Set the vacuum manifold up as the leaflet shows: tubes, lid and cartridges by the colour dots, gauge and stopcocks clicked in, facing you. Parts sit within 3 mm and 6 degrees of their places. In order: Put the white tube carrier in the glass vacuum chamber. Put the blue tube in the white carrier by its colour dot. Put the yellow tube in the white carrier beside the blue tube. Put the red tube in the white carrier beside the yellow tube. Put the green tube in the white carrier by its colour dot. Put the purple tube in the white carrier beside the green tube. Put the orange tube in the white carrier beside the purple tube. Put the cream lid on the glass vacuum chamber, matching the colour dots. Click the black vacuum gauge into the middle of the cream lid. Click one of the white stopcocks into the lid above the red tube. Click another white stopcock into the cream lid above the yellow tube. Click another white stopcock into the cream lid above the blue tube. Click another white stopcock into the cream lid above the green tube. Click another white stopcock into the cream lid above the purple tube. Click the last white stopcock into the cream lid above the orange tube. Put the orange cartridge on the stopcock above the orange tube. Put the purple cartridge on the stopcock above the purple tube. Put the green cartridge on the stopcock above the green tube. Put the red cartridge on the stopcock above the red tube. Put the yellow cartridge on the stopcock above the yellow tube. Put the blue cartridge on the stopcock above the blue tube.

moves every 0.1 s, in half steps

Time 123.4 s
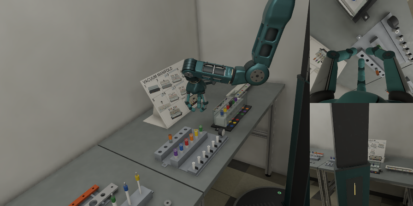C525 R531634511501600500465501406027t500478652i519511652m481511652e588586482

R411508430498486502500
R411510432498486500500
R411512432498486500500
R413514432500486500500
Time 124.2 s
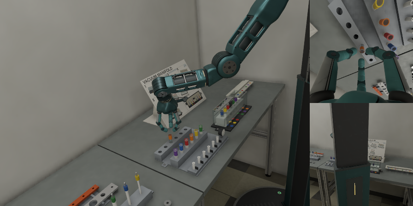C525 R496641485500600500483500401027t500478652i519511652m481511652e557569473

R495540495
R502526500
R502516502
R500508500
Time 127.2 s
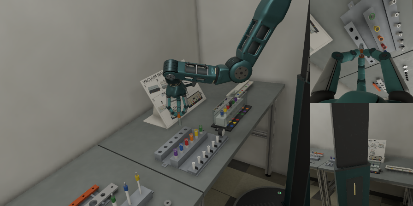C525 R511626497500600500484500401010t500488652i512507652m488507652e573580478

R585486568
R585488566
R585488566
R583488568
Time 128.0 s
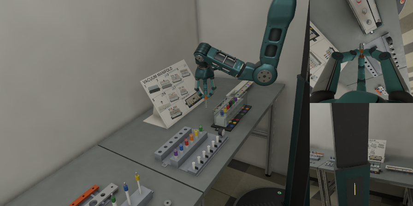C525 R547621525499600499484499401010t500488652i512507652m488507652e601588482

R583490566
R585490566
R585492568
R585494568
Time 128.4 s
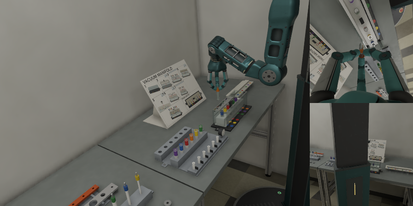C525 R566619539500600499484499401010t500488652i512507652m488507652e607589481

R583494568
R583496566
R583498566
R583502566
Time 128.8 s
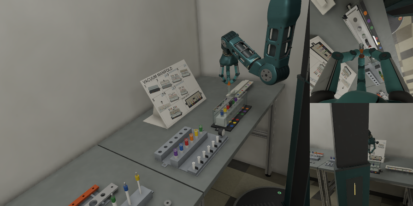C525 R584618553499600499484499401010t500488652i512507652m488507652e608588483

R578508563
R560522548
R539538533
R518554515
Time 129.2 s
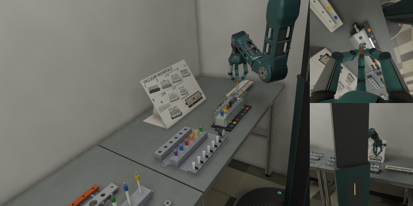C525 R597622563500600499484499401010t500488652i512507652m488507652e609588486

R505560503
R500548498
R498530498
R498516498
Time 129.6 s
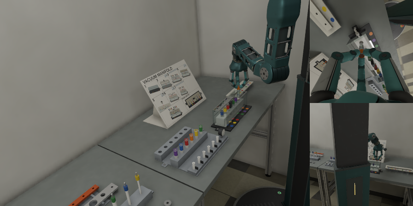C525 R598632564500600500484500401010t500488652i512507652m488507652e609588484

R500508500
Rt500510495m515491490
hold
hold
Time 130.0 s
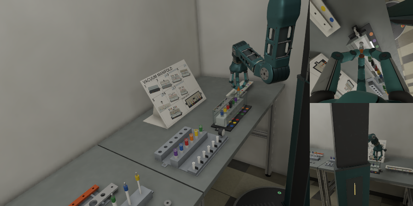C525 R598634564500600500484500401010t500487652i512507652m488507652e610588483

hold
hold
R500502500
R500506500
R500508500
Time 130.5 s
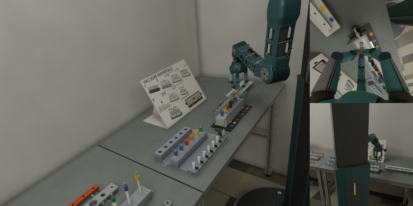C525 R598634564500600500484500401010t500487652i512507652m488507651e610588483

R500510500
R500510500
R500512500
R500512500
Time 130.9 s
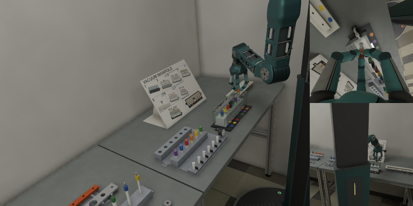C525 R598637564500600500484500401010t500487652i512507652m488507651e610588483

R500512500
R500510500
R500510500
R500510500
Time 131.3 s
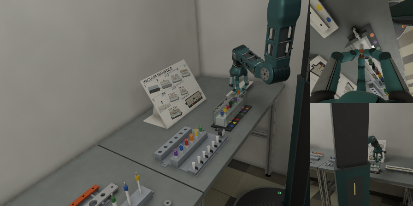C525 R598639564500600500484500401010t500487652i512507652m488507651e610589483

R500512500
R500512500t500505498i492495496m508495496
R500512500t500501500i499500500m501500500
R500508500t500499500i501500500m499500500
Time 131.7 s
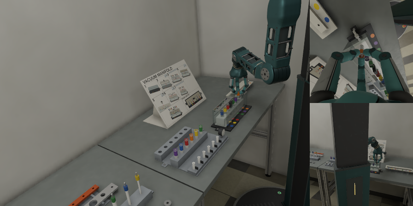C525 R598642564500600500484500401012t500487652i513507652m487507652e610589482

Rt500499500i501501500m499501500
Rt500498499i502501499m499501499
Rt500497499i502501499m498501499
Rt500496499i503502499m497502499
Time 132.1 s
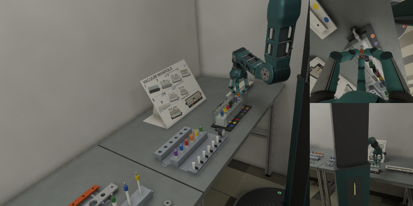C525 R598642564500600500484500401016t500484652i515508652m485508651e610589482

Rt500497500i502501500m498501500
Rt500497501i502501501m498501501
hold
hold
R500492500
